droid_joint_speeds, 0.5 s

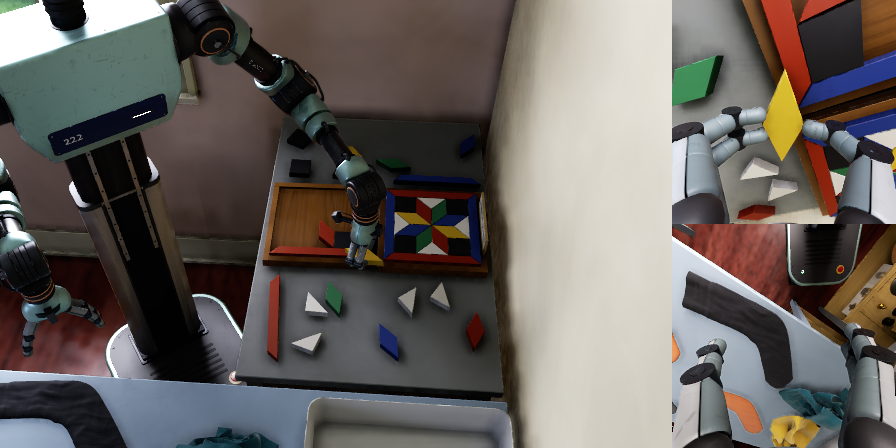R joints -27 3 135 3 -108 -88, 262 -244 170, 0 0 -100, 0 100 0, 126, tips 0 -75 146, 12 74 147, -12 74 147. L joints -13 37 91 36 -78 -57, 350 447 57, 0 1 -100, -53 85 1, 34, tips 0 27 129, 12 -25 131, -12 -24 130. Torso joints 885. Base. Camera 1224 -160 1402, -56 34 -75, 53 85 -1

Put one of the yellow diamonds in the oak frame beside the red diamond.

[0.00, 0.00, 0.00, 0.00, 0.00, 0.00, 0.00, 0.000, 0.000, 0.000, 0.000, 0.000, 0.000, 0.000, 0.000, 0.000, -0.87, 0.51, 0.39, 0.26, 0.62, 0.41, 0.85, 0.000, -0.002, -0.001, 0.000, 0.000, 0.000, 0.000, 0.000, 0.000, 0.000, 0.000, 0.000, 0.000]
